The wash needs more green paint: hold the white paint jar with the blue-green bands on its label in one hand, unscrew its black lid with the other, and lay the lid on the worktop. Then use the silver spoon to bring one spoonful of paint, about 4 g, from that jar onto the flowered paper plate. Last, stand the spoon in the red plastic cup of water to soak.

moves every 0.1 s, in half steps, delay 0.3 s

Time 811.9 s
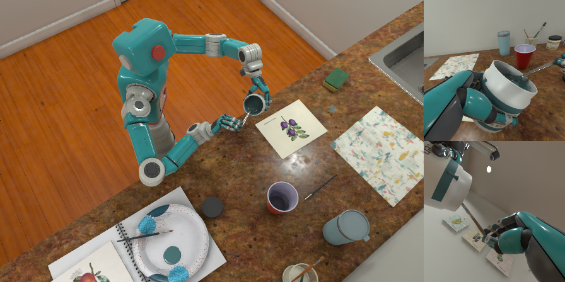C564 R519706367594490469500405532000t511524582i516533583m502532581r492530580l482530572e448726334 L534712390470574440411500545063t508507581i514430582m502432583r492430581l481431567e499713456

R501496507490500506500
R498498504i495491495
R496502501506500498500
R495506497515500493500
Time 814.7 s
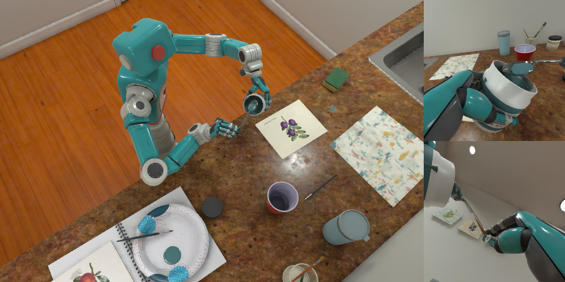C564 R517708363593487466488401507000t511525582i512534583m503532581r491530580l482530572e450729335 L534712390470574440411500545063t508507581i514430582m502432583r492430581l481431567e499713456

hold
hold
Rt499518492i496493496r502494497
hold
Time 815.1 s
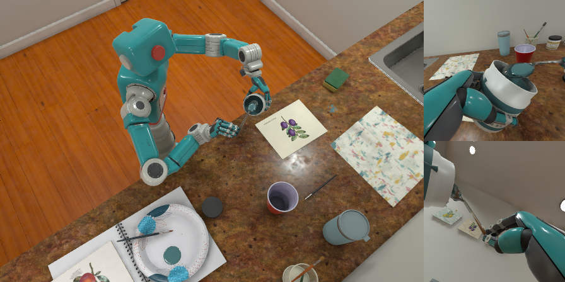C564 R517708363593487466488401507000t510524582i516533583m503532581r491531580l482530572e450729335 L534712390470574440411500545063t508507581i514430582m502432583r492430581l481431567e499713456

hold
Ri501493497
hold
hold
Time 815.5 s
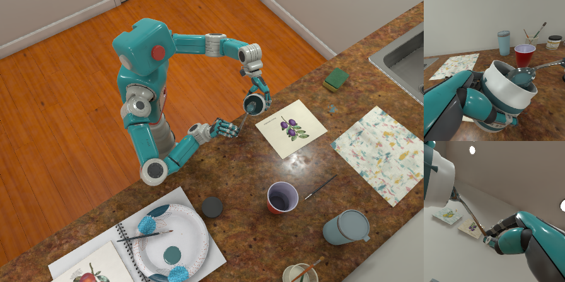C564 R517708363593487466488401507000t509524582i511533582m503532581r491530580l482530572e450729335 L534712390470574440411500545063t508507581i514430582m502432583r492430581l481431567e499713456

hold
hold
hold
Rt501517493i500491496m500499500r501496498
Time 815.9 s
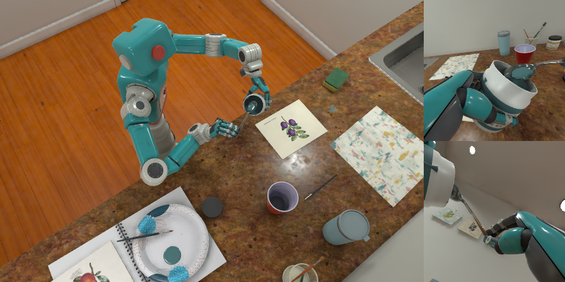C564 R517708363593487466488401507000t509525582i513534582m503532581r491530580l482530572e450729335 L534712390470574440411500545063t508507581i514430582m502432583r492430581l481431567e499713456

hold
hold
hold
hold
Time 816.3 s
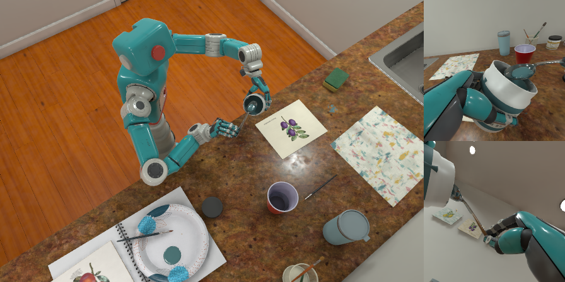C564 R517708363593487466488401507000t509525582i512534582m503533581r491530580l482530572e450729335 L534712390470574440411500545063t508507581i514430582m502432583r492430581l481431567e499713456

hold
hold
hold
hold
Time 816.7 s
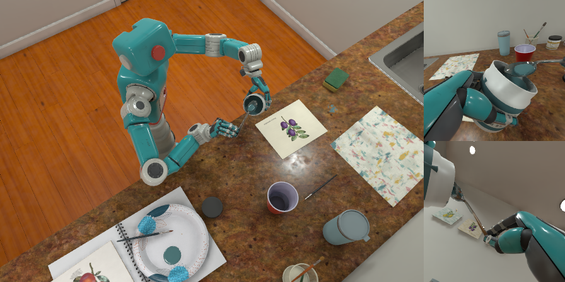C564 R517708363593487466488401507000t509525582i511534582m503533582r491530580l482530572e450729335 L534712390470574440411500545063t508507581i514430582m502432583r492430581l481431567e499713456

hold
hold
hold
hold
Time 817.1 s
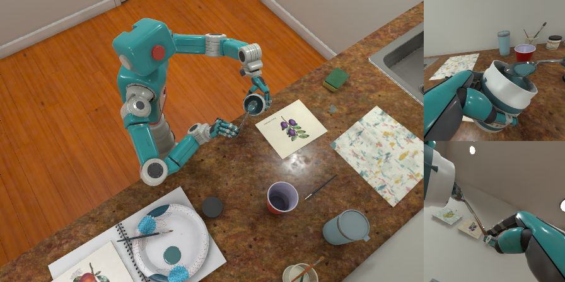C564 R517708363593487466488401507000t509525582i511534582m503533582r491530580l482530572e450729335 L534712390470574440411500545063t508507581i514430582m502432583r492430581l481431567e499713456

Rt502516492i502490496
hold
hold
hold
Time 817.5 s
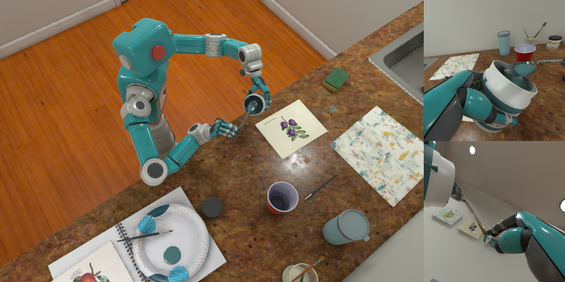C564 R517708363593487466488401507000t509525582i511534582m503533582r491530580l482530572e450729335 L534712390470574440411500545063t508507581i514430582m502432583r492430581l481431567e499713456

Ri499491496r502495498
hold
hold
R500500506497500500500
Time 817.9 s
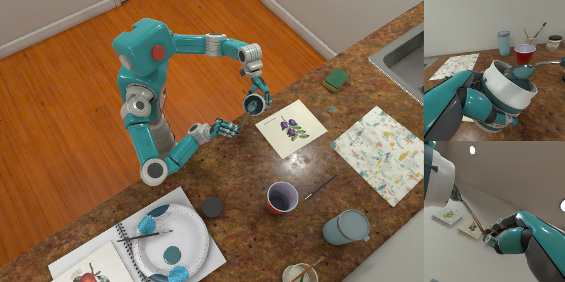C564 R517708363593487466488401507000t510525581i514534583m503533582r491530581l482530572e450729335 L534712390470574440411500545063t508507581i514430582m502432583r492430581l481431567e499713456

R501500510496500501500t500514494i498494497r501495497
R502500514494500502500t500512496i498495498
R502500514t500511496i499495498m499500500
R499500508498500501500t500510497i500493498
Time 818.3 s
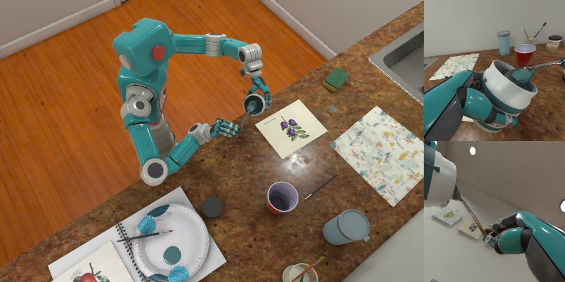C564 R518708364593486466489401508000t510525581i515534583m503533582r492531581l482530572e450729335 L534712390470574440411500545063t508507581i514430582m502432583r492430581l481431567e499713456

R497500505498500501500t499509496
Rt498509497i499494498r501498499
hold
Rt498509497
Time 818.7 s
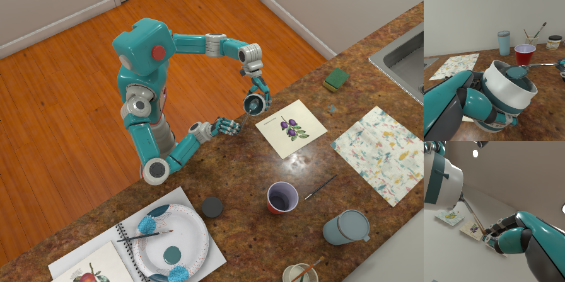C564 R518709365593487466490401510000t511525582i514535583m502533582r491529580l482530572e451729336 L534712390470574440411500545063t508507581i514430582m502432583r492430581l481431567e499713456

Ri500496499
hold
hold
Ri500496498
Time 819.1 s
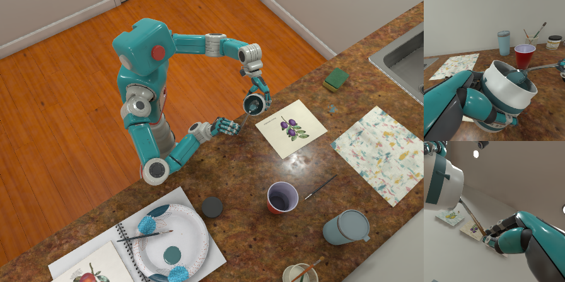C564 R518709365593487467490401511000t509524582i513534583m502533582r491530581l482530572e451729336 L534712390470574440411500545063t508507581i514430582m502432583r492430581l481431567e499713456

hold
hold
hold
Rt500510497i500499500
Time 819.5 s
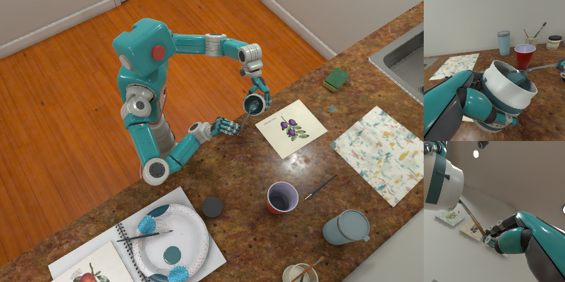C564 R518709365593487467490401511000t509524582i513533583m502533582r491530581l482530572e451729336 L534712390470574440411500545063t508507581i514430582m502432583r492430581l481431567e499713456

hold
hold
Rt500510496i500497498
hold
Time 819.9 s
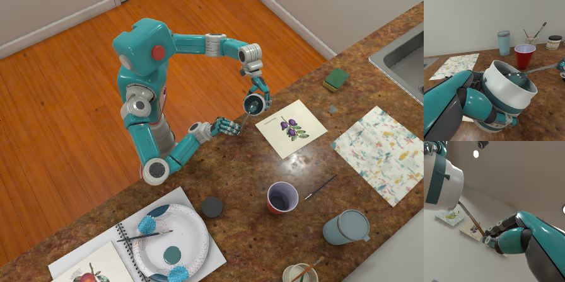C564 R518709365593487467490401511000t509524582i513533583m502533582r491531581l482530572e451729336 L534712390470574440411500545063t508507581i514430582m502432583r492430581l481431567e499713456

hold
hold
hold
hold
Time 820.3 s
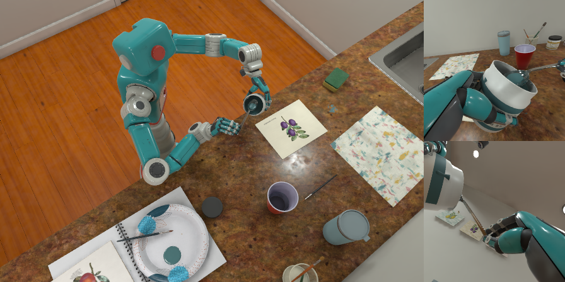C564 R518709365593487467490401511000t510525582i514535583m502533582r491531581l482530572e451729336 L534712390470574440411500545063t508507581i514430582m502432583r492430581l481431567e499713456

hold
hold
hold
hold
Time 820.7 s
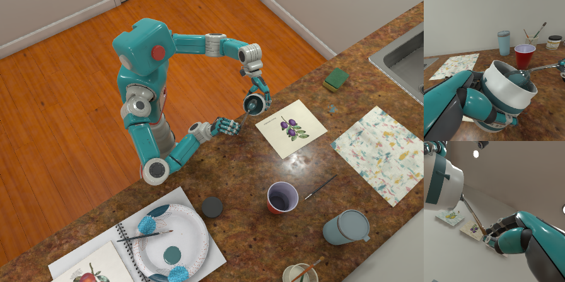C564 R518709365593487467490401511000t510525582i514535583m502533582r491531581l482530572e451729336 L534712390470574440411500545063t508507581i514430582m502432583r492430581l481431567e499713456

hold
hold
hold
hold
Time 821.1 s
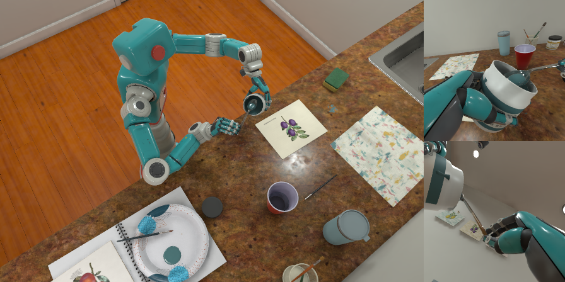C564 R518709365593487467490401511000t510525582i514535583m502533582r491531581l482530572e451729336 L534712390470574440411500545063t508507581i514430582m502432583r492430581l481431567e499713456

hold
Rt500508497i500495499r502496498
hold
hold
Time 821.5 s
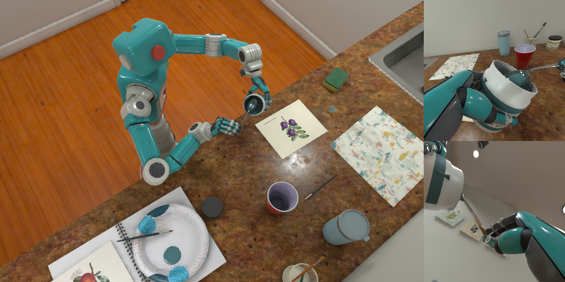C564 R518709365593487467490401511000t510525582i514535583m502533582r491531581l482530572e451729336 L534712390470574440411500545063t508507581i514430582m502432583r492430581l481431567e499713456

hold
hold
hold
Rt500509497r500497498
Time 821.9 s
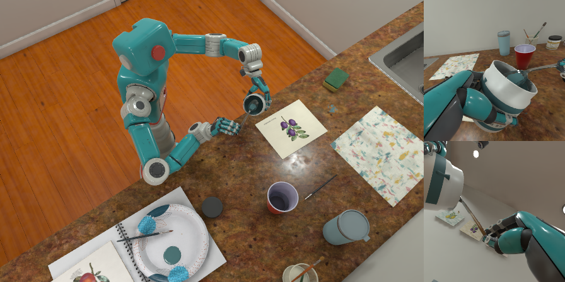C564 R518709365593487467490401511000t510524582i514534583m502533582r492531581l482530572e451729336 L534712390470574440411500545063t508507581i514430582m502432583r492430581l481431567e499713456

hold
hold
hold
hold
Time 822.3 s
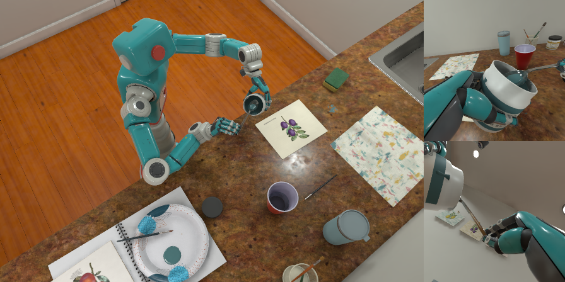C564 R518709365593487467490401511000t510524582i514534583m502533582r492531581l482530572e451729336 L534712390470574440411500545063t508507581i514430582m502432583r492430581l481431567e499713456

hold
hold
hold
hold
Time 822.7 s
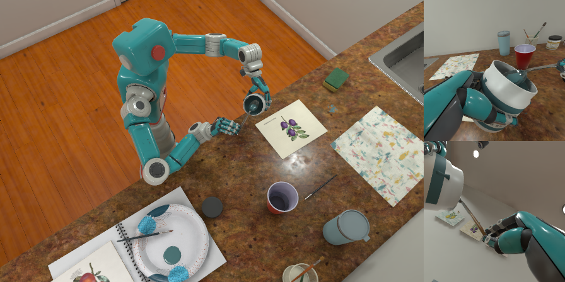C564 R518709365593487467490401511000t510524582i514534583m502533582r491531580l482530572e451729336 L534712390470574440411500545063t508507581i514430582m502432583r492430581l481431567e499713456

hold
hold
hold
hold
